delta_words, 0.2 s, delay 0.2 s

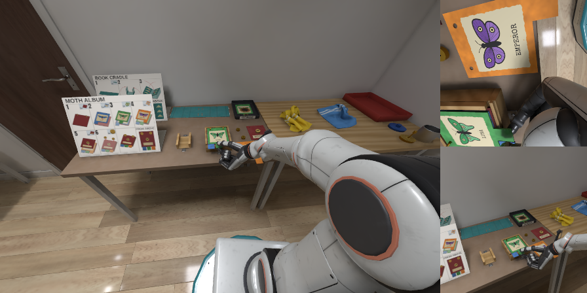R 0 537 540, -77 11 63, 6 99 -10, 5, tips 22 48 177, 22 87 179, 9 61 100, -14 58 89, -30 57 80. Base. Camera 594, 0 70 71, 100 0 0

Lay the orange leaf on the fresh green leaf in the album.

R right 3 up 8 near 31 tipaway 1 tipright 3 close 1t499500500i500499500m500500504r500499504l501500503 B500500500
